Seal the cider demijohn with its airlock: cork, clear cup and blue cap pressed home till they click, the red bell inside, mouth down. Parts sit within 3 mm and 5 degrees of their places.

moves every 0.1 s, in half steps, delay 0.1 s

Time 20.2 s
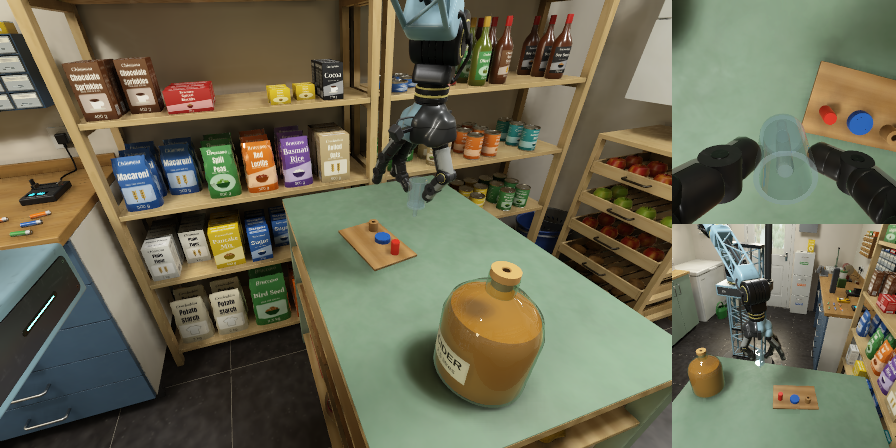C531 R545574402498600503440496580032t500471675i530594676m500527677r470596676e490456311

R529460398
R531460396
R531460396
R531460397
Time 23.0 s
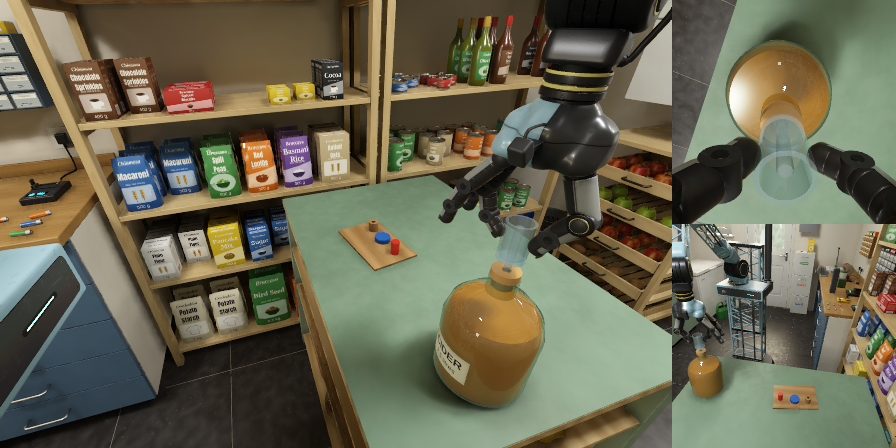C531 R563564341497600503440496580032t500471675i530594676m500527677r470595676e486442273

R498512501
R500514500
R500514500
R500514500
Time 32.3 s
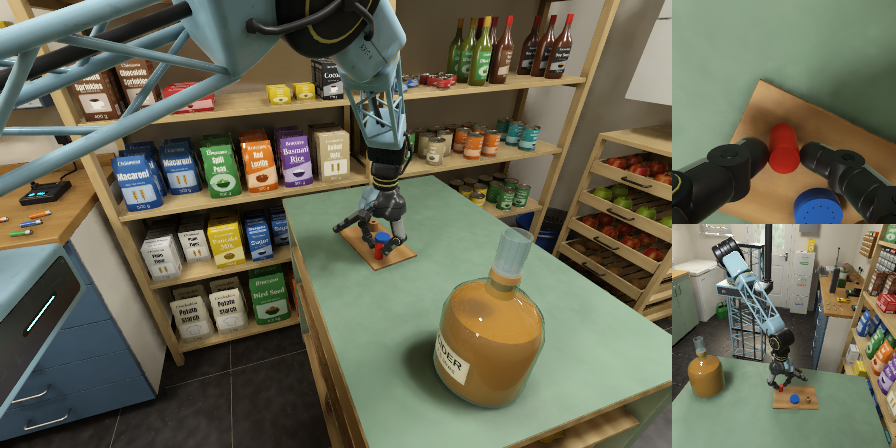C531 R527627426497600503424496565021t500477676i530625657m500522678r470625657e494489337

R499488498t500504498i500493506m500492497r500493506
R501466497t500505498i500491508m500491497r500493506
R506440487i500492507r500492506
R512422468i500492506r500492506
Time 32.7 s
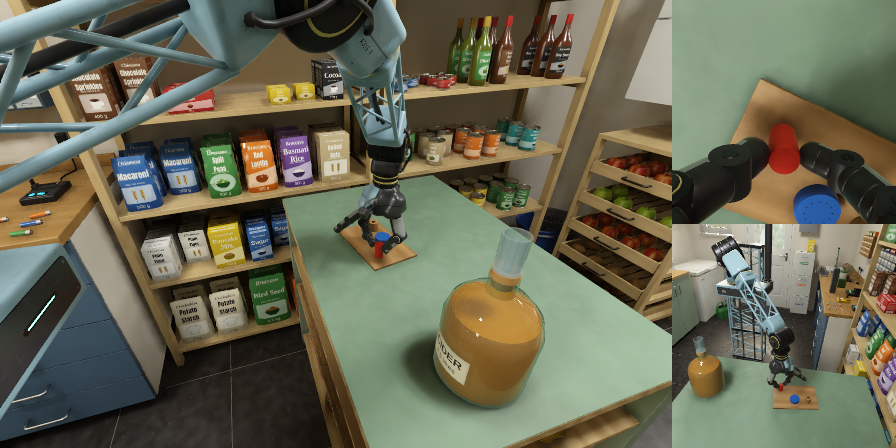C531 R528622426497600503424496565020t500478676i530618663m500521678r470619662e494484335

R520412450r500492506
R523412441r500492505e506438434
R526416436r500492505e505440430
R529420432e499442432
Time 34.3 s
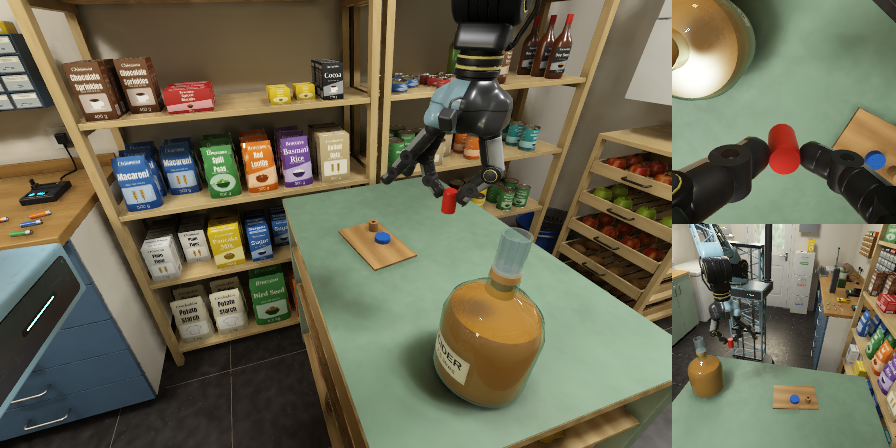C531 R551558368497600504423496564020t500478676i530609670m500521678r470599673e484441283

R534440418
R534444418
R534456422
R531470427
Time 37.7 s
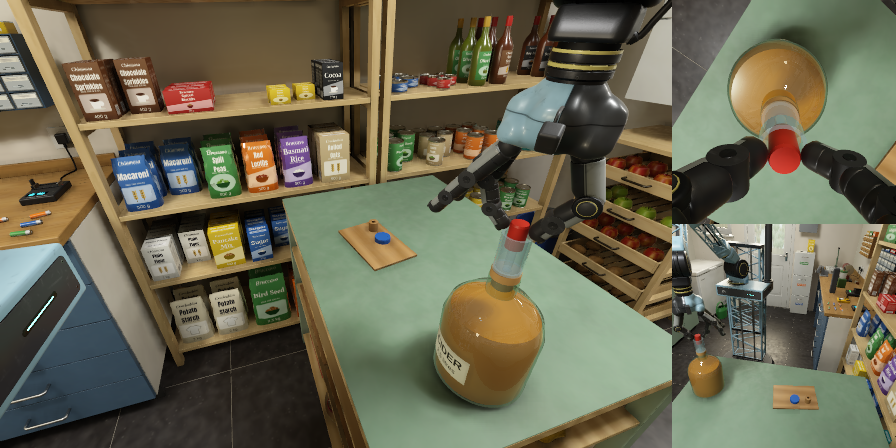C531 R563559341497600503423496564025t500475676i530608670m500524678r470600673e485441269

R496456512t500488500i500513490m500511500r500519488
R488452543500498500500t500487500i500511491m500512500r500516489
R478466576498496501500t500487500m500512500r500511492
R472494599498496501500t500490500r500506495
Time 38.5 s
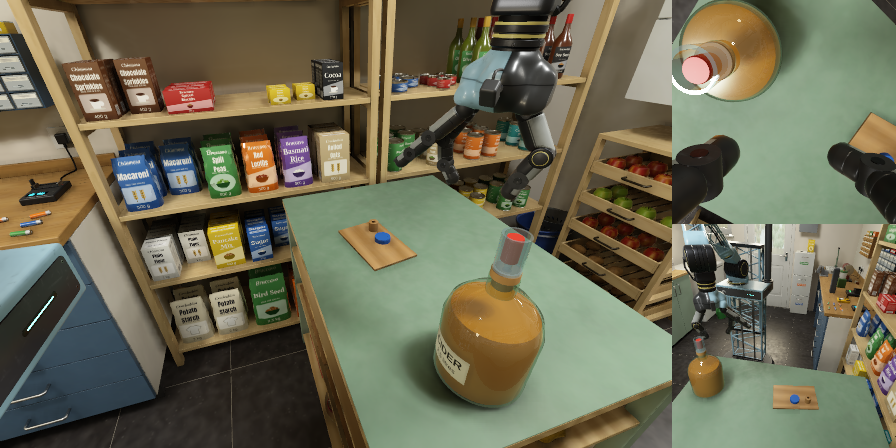C531 R555555368497600502421497561065t500455676i530623658m500543678r470625657e486444287

R471550597499494498500
R472552595501494497500
R472554593501494497500
R475558590499494498500
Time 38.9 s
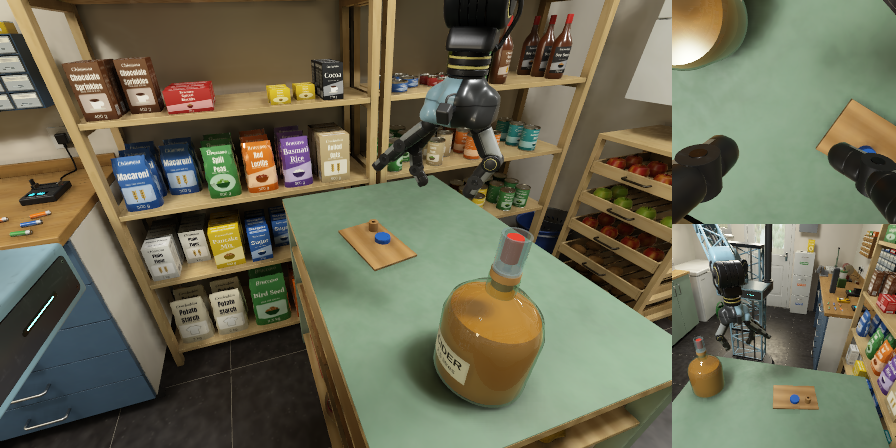C531 R549566389497600502419497558065t500455676i530625657m500543678r470625657e490452302

R475560590499494498500
R475562590501494497500e515554565
R473564586501494497500
R475566583
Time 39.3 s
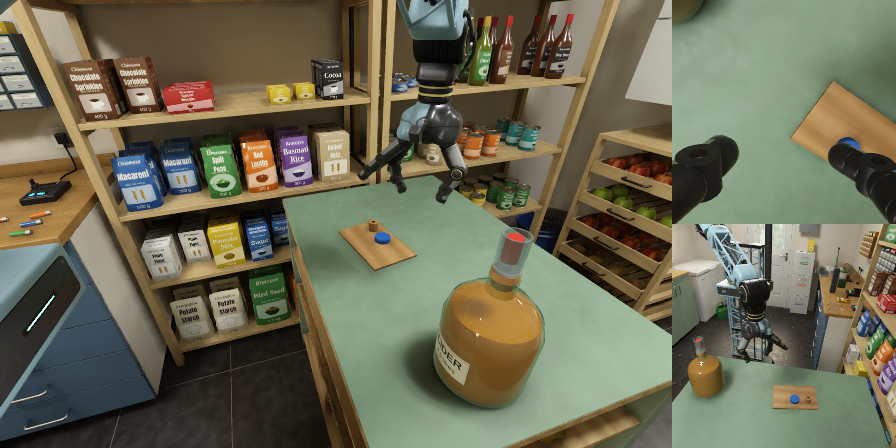C531 R544579408498600500416498555065t500455676i530625657m500543678r470625657e493464316

R475568585501496497500
R475570583501494497500
R478574580501494497500
R479578578501494497500
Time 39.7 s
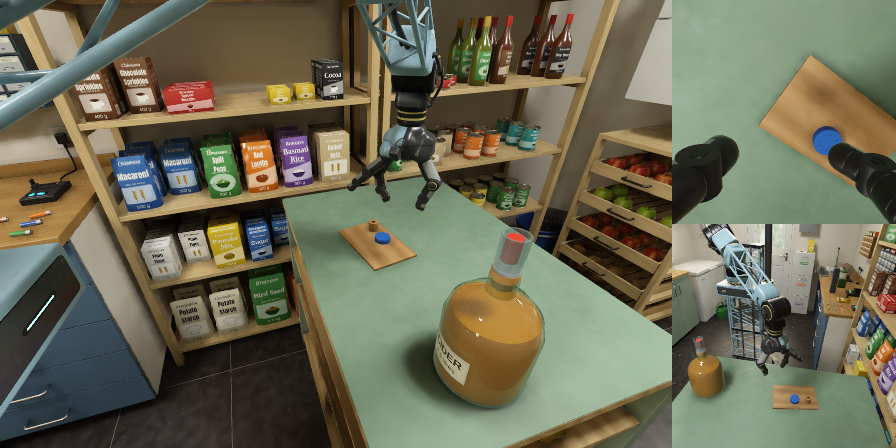C531 R539591423499600500415499552065t500455676i530625657m500543678r470625657e493474328

R479580573
R480584569502496499500
R484586561502496499500
R487582547501496497500
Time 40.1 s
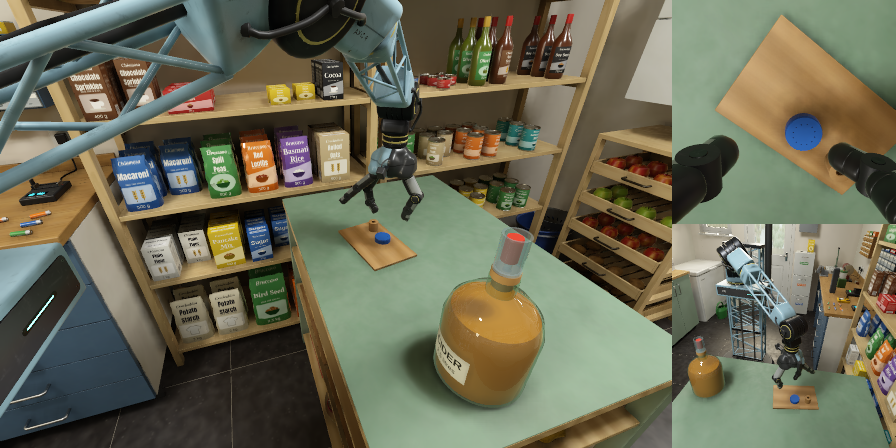C531 R534611441499600500413499549065t500455676i530625657m500543678r470625657e491496346

R491572533
R495552517
R500534506
R502516499
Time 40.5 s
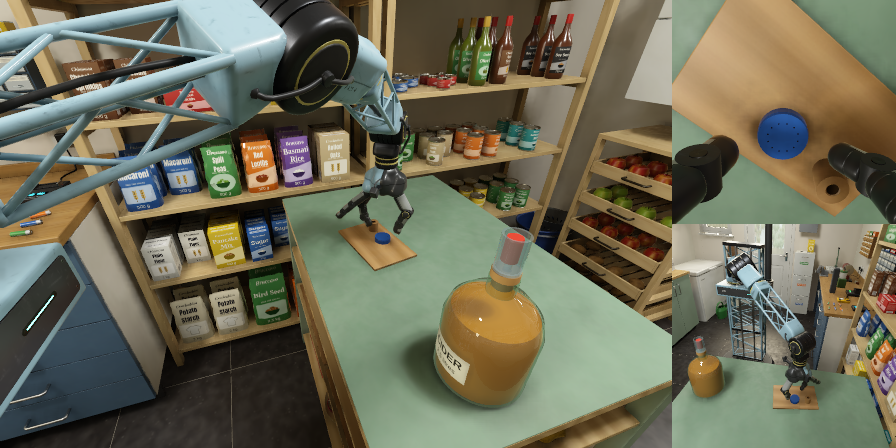C531 R532625447500600499412500547065t500455676i530625657m500543678r470625657e489506352

hold
hold
hold
hold
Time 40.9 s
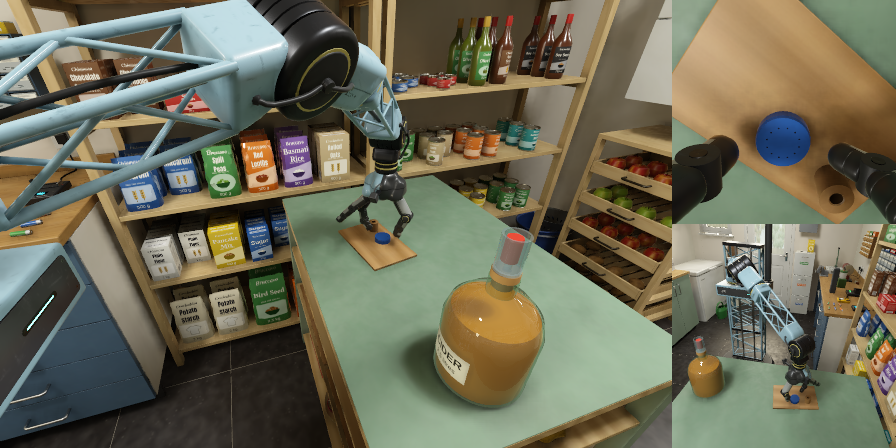C531 R532626447500600500412500547065t500455676i530625657m500543678r470625657e489506352

hold
R500508500
R501524502
R501532502
R501530502
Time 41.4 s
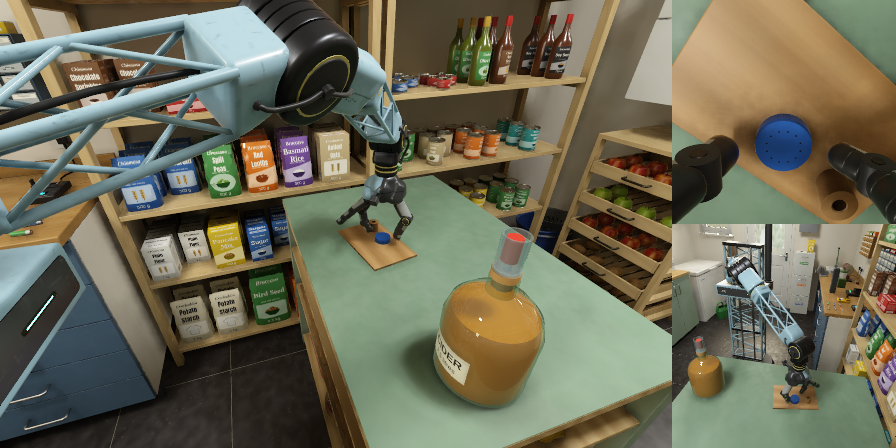C531 R533629447500600500412500547065t500455676i530625657m500543678r470625657e489508352

R500520500
R500510500
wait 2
Rt500504500m500496500
Rt500507500m500493500
Rt500511500m500489500
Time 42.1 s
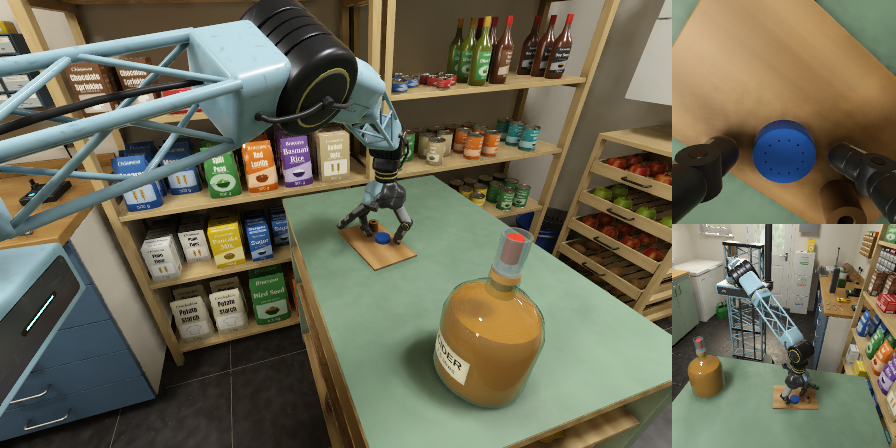C531 R533632447500600500412500547064t500455676i530625657m500542678r470625657e489511353

Rt500512500m500488500
Rt500513500m500488500
Rt500502499m500498499
Rt500504498i500497502m500495498r500499501
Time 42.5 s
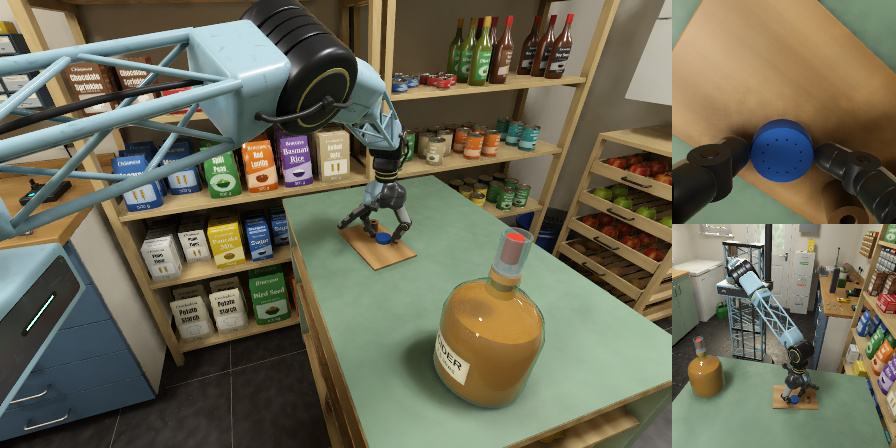C531 R533632447501600500412501547044t500465677i530625657m500531679r470625657e489511353

Rt500506498i500493506m500490497r500494505
R497490499t500507498i500493506r500491508
R499468496i500492506r500491507
R505440483t500507499i500492506m500491498r500492506
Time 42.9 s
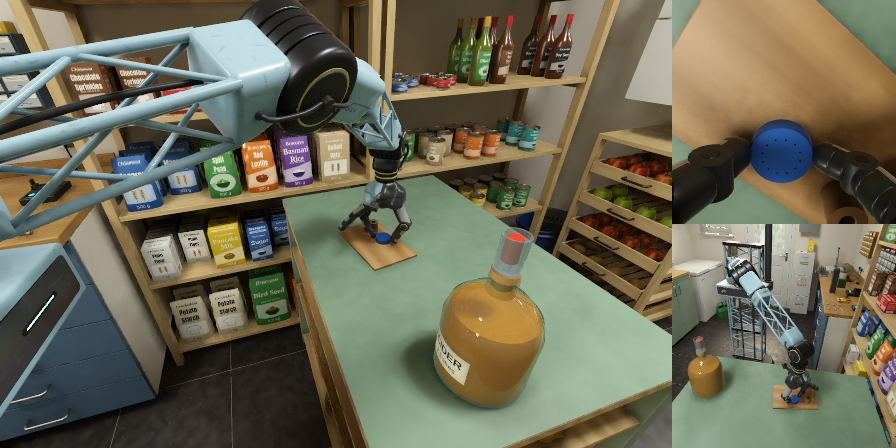C531 R533631447500600500412500547042t500465676i530619662m500530678r470619662e489509353

R509422461i500492506r500492506
R517414441i500492505r500492505
R521416429i500492505r500492505
R523420422i500492505r500494504
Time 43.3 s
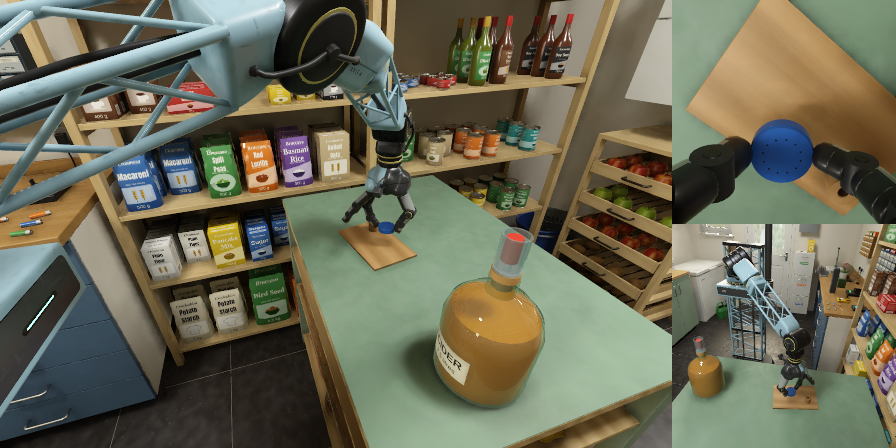C531 R534617440501600500412500547042t500465676i530611668m500530678r470611668e491496346

R522424420i500492505r500493504
R524426417i500492505
R523428415i500493503r500497501
R525430415498498501500i500496502r500497501
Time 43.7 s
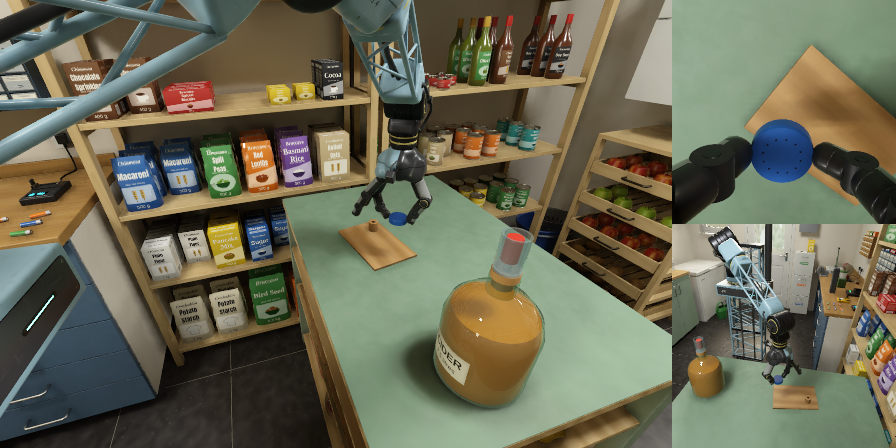C531 R539601424501600501412500547042t500465676i530601674m500530678r470602673e493478331

R525432415e505442424
R525432415i500497501r500496502e503446425
R526434412i500497501r500495502
R524434413
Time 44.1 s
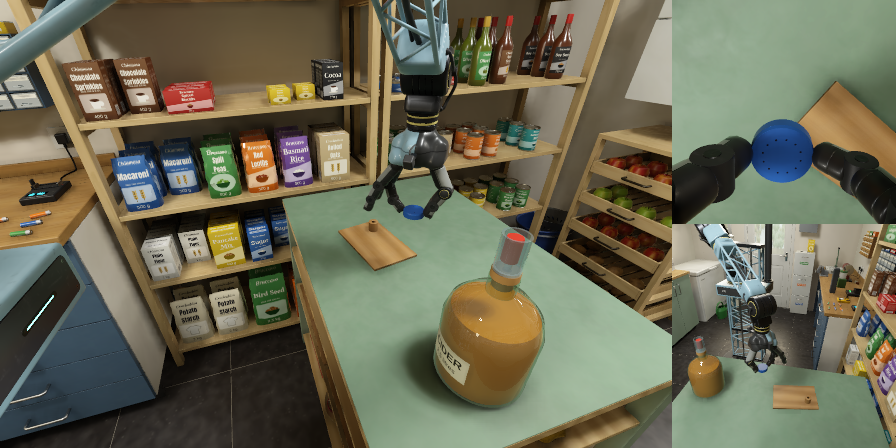C531 R544587406501600501411501547042t500465676i530597676m500530678r470599674e494464315

R524436413
R526436412
R526436412
R525438410
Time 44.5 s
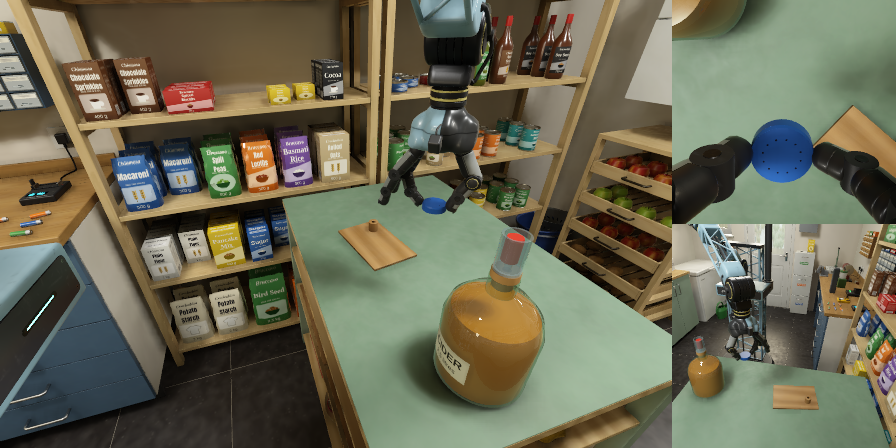C531 R550572385501600501412500547042t500465676i530594676m500530678r470595676e490450297

R525440410
R525440410
R528440411
R525444410
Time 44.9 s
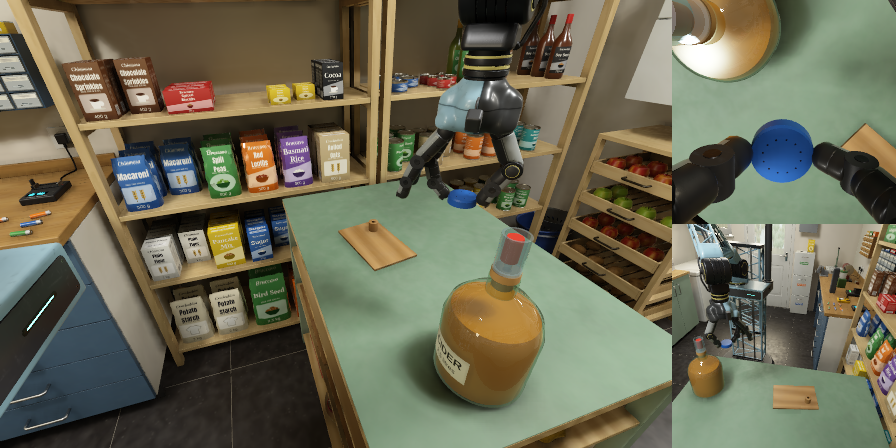C531 R555560369501600501412500547042t500465676i530594676m500530678r470595676e486444287

R527446410
R525450415
R520460425
R518474443
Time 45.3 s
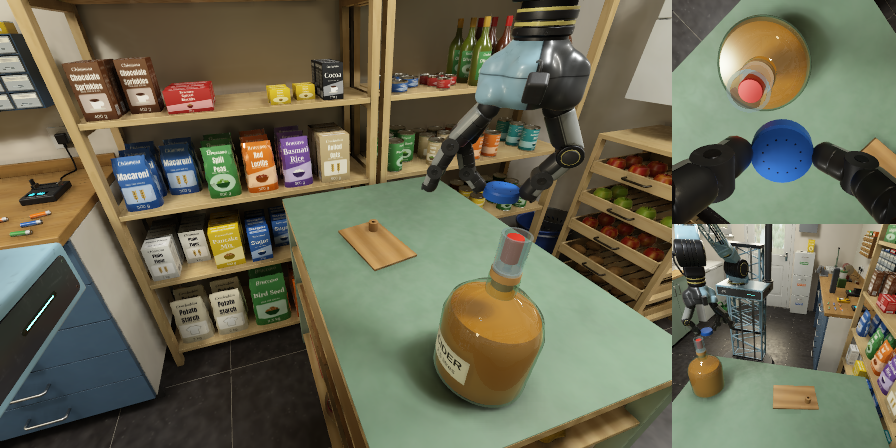C531 R560547348500600501412500547042t500465676i530594676m500530678r470594676e480436273

R512490462
R507498478
hold
R501500497
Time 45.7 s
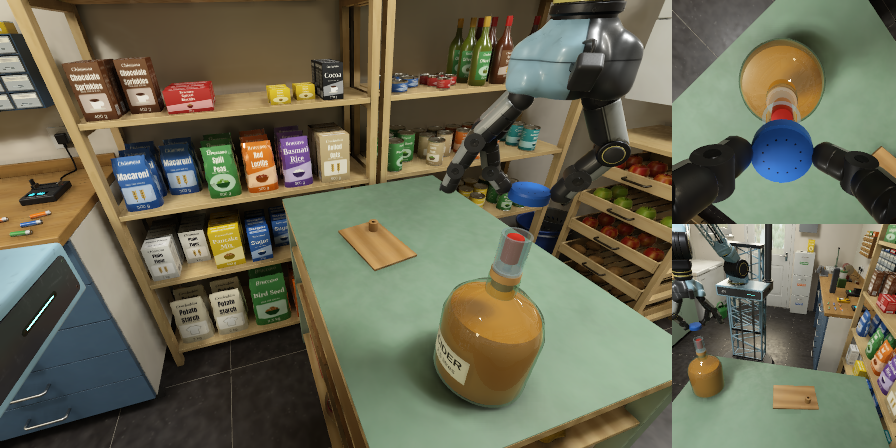C531 R563545341500600501412500547042t500465676i530594676m500530678r470594676e479435270

hold
hold
R498518501
R498536501
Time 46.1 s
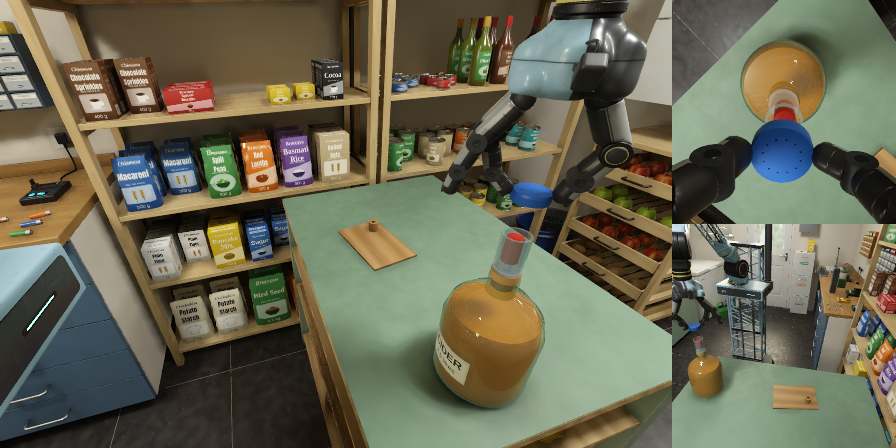C531 R563546341500600500412500547042t500465676i530594676m500530678r470595676e480436270

R500548500
R500546500
R497538499
R500528500
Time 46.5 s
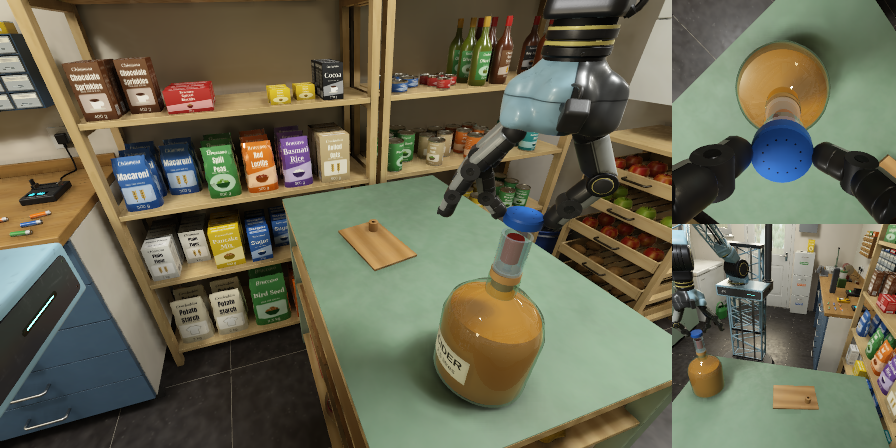C531 R563556341500600500412500547042t500465676i530594676m500530678r470594676e483439271

R500522500
R500520500
R498518501
R498514501
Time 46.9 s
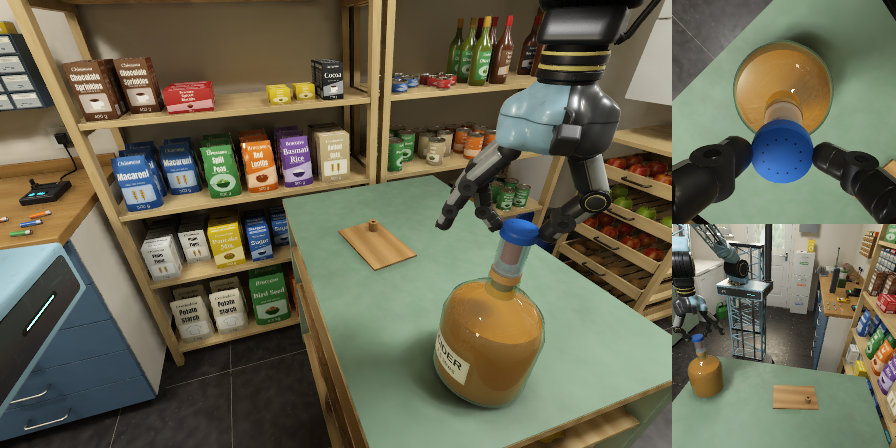C531 R563560341500600500412500547042t500465676i530594676m500530678r470594676e485440271

R500508500
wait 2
Rt500505499m500493498
Rt500502500m500498500
Rt500499500m500501500
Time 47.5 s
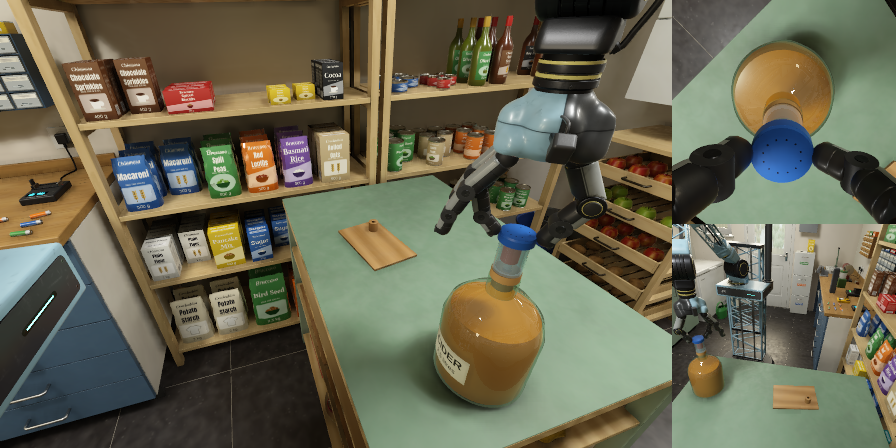C531 R563561341500600500412500547042t500465676i530594676m500531678r470595676e485441271

hold
Rt500499500m500501500
Rt500499500
Rt500496500m500503500
Rt500492500i500510495m500508500r500510495
R500490500t500492500i500517491m500509500r500519489
R501478497t500495500i500517491r500520488
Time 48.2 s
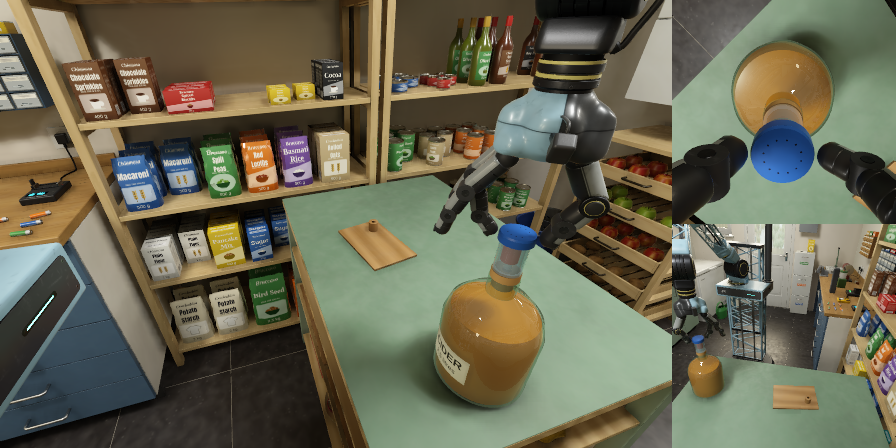C531 R563561341500600500412500547054t500460676i530598675m500537678r470599674e485440271

R512470492i500516490r500519487e499500490
R527474486i500515489r500514490
R538486480i500512491r500508494
R539496480r500505496
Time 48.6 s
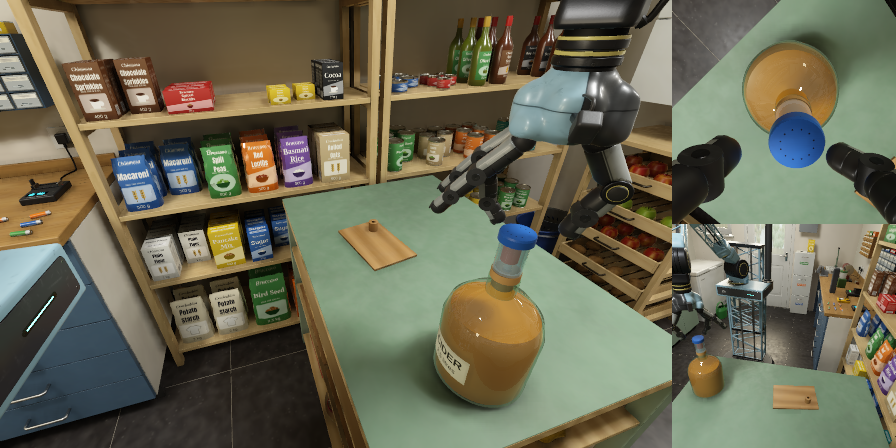C531 R567556338500600500412500547062t500457676i530621660m500541678r470622659e485441269

R532506482i500503497
R523514487i500502498
R513518493i500503497
R504516499i500504496
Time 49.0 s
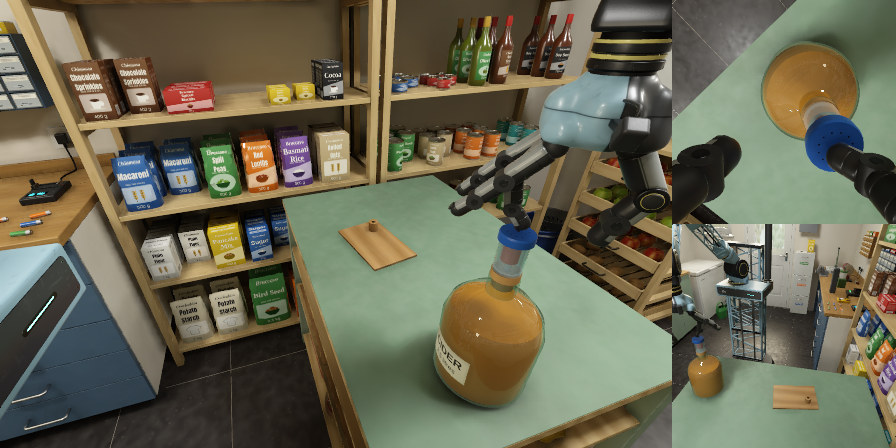C531 R573558335500600500412500547062t500457676i530622660m500541678r470624658e488444269

R498516501
R500520500
R500520500i500504496
Rm500501502
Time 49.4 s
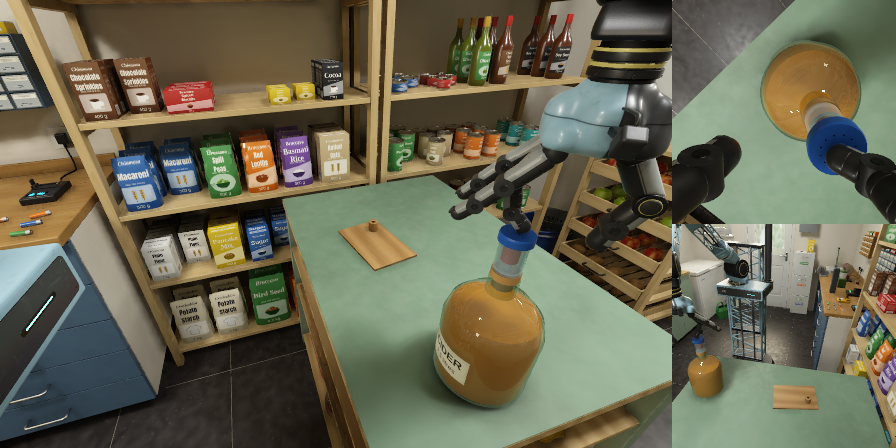C531 R572559336499600501412499547061t500457676i530622660m500541676r470624657e489445269

Rm500502503
hold
R501512497t500498500m500505503
R501498497t500494500m500509503
R497478497t500491500m500514503
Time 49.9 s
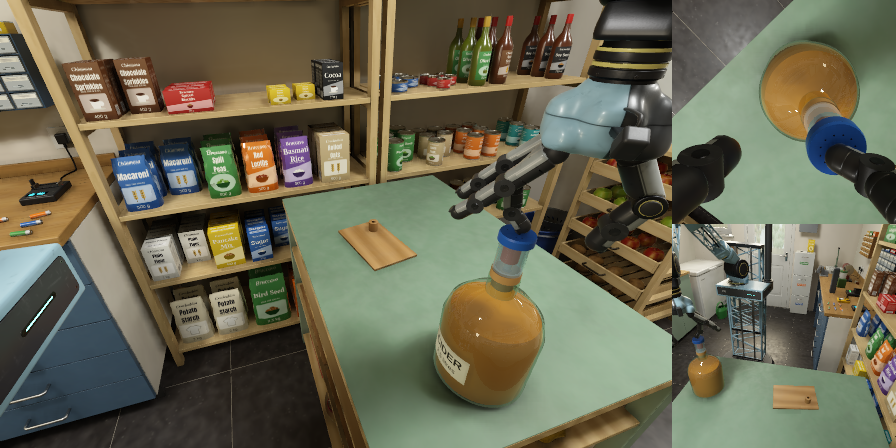C531 R572559336498600501412498547062t500456676i530622660m500541677r470624657e489445268

R473454490t500488500m500518501
R448436485t500490500m500511499
R432436477t500493500m500504499
R432444476m500499499
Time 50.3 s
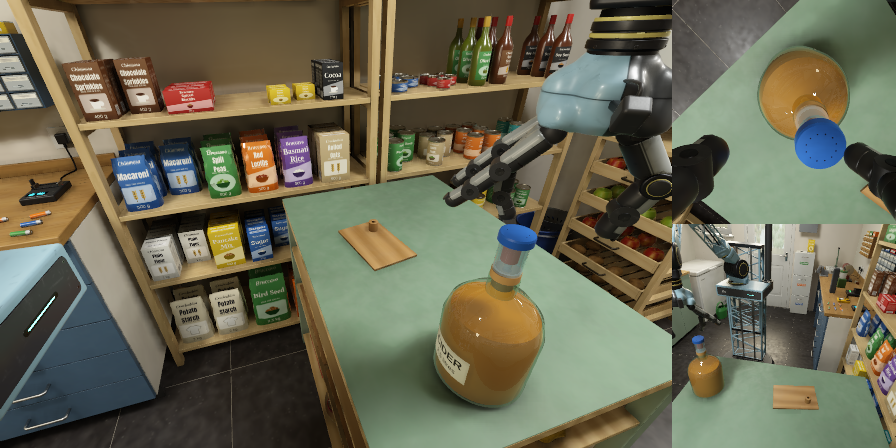C531 R565549333500600500412500547089t500445676i530622660m500558679r470624657e479435266

R439456477
R448464480
R463474486
R476484492m500499500
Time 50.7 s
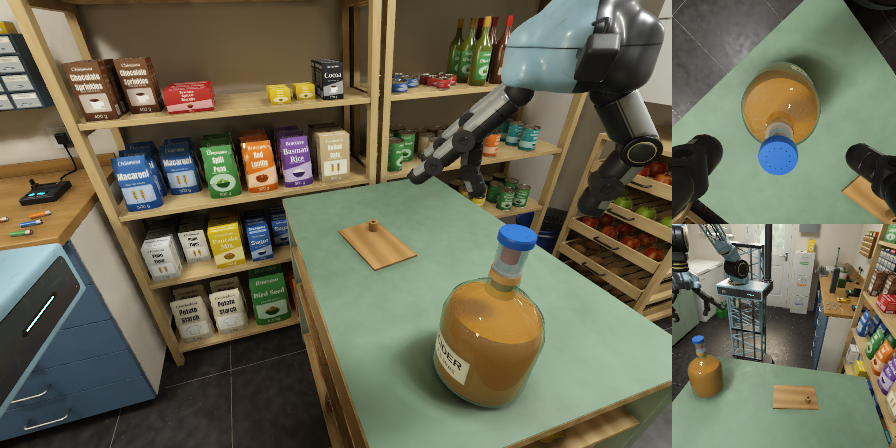C531 R553540329501600500412501547090t500443676i530622660m500556678r470624657e467426263

R488494496
hold
R500500500
hold
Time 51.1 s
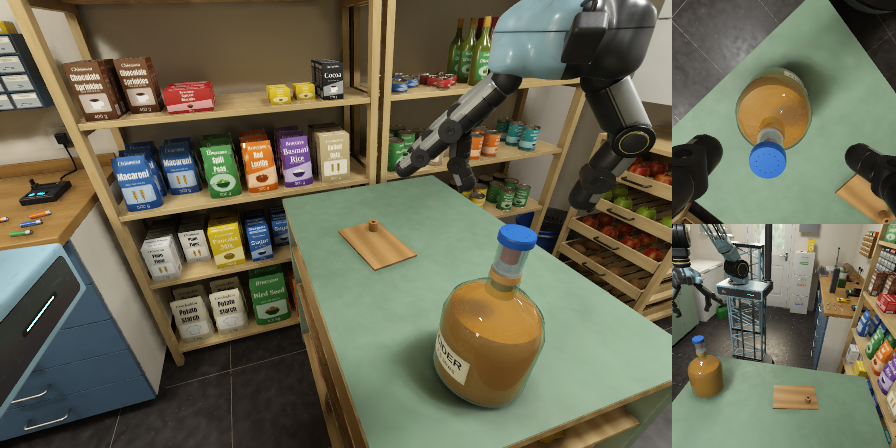C531 R551539328500600500412500547090t500443676i530622660m500556678r470624657e465425263

hold
hold
hold
hold
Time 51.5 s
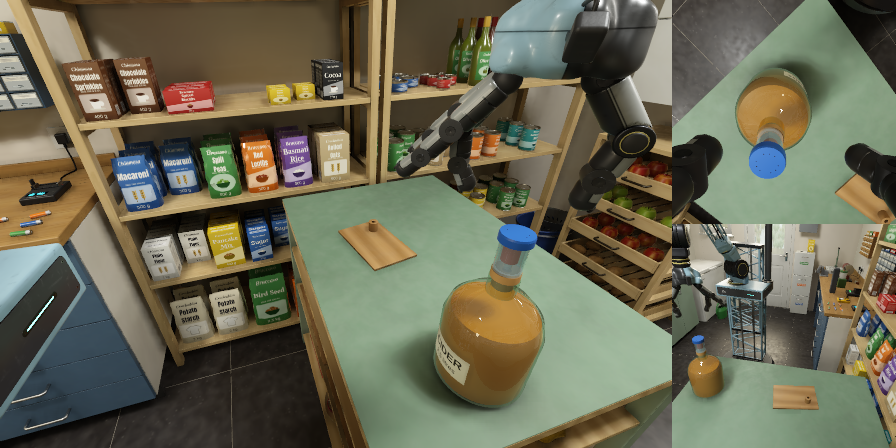C531 R551539328500600500412500547090t500443676i530622660m500556678r470624657e466425263

hold
hold
hold
hold
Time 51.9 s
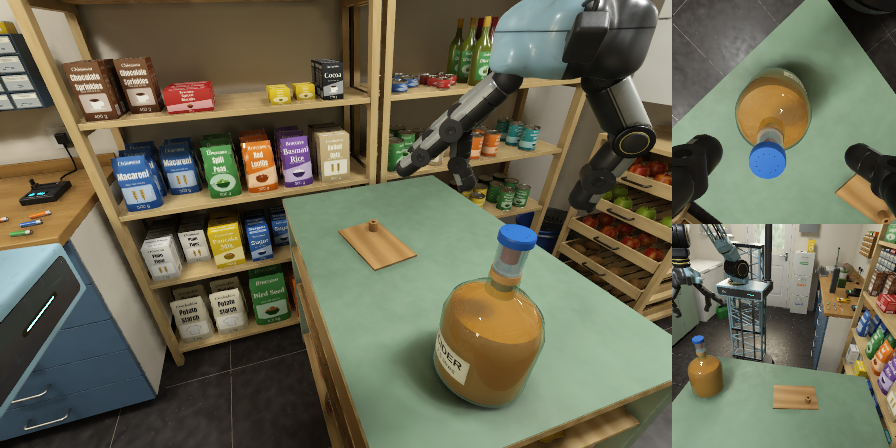C531 R551539328500600500412500547090t500443676i530622660m500556678r470624657e466425263

done
